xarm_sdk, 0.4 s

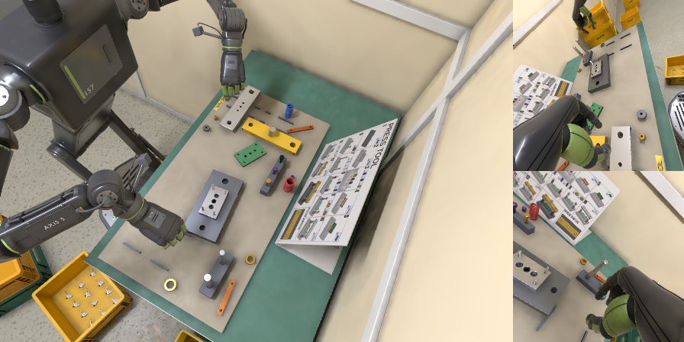R 465 -240 171, 0 0 -100, 100 9 0, 14, tips 15 26 125, 15 67 125, 6 43 74, -10 41 66, -21 39 60. L 353 241 155, 0 0 -100, -48 88 0, 15, tips 15 -25 125, 15 -68 125, 7 -43 74, -10 -40 66, -21 -39 60. Base. Camera 719 -380 972, -16 44 -88, 89 46 7
right.set_servo_cartesian([464.6, -239.9, 170.9, 179.9, 0.2, 95.4])
right.set_gripper_position(128)
right.move_thumb(15.0, 26.0, 124.8)
right.move_index(14.9, 67.5, 125.2)
right.move_middle(6.1, 43.4, 73.9)
right.move_ring(-9.7, 40.7, 66.0)
right.move_little(-20.9, 38.8, 59.9)
left.set_servo_cartesian([353.1, 241.5, 154.7, -180.0, 0.1, -151.3])
left.set_gripper_position(135)
left.move_thumb(14.8, -25.5, 124.7)
left.move_index(15.2, -68.2, 125.4)
left.move_middle(6.5, -43.2, 74.3)
left.move_ring(-9.7, -40.4, 66.4)
left.move_little(-21.2, -39.3, 60.1)
base.move(0.0, 0.0, 0.0)

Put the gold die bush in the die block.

right.set_servo_cartesian([460.6, -307.2, 175.6, 180.0, 0.2, 95.3])
right.set_gripper_position(126)
right.move_thumb(15.1, 25.4, 124.8)
right.move_index(14.8, 66.9, 125.2)
right.move_middle(6.0, 43.5, 73.9)
right.move_little(-20.7, 38.8, 60.1)
left.set_servo_cartesian([324.8, 223.4, 84.3, -180.0, 0.0, -165.8])
left.move_thumb(14.7, -25.3, 124.7)
left.move_index(14.9, -67.8, 125.4)
left.move_middle(6.4, -43.3, 73.7)
left.move_ring(-9.7, -40.4, 66.5)
left.move_little(-21.5, -39.2, 59.5)
base.move(-0.2, 0.1, 0.0)
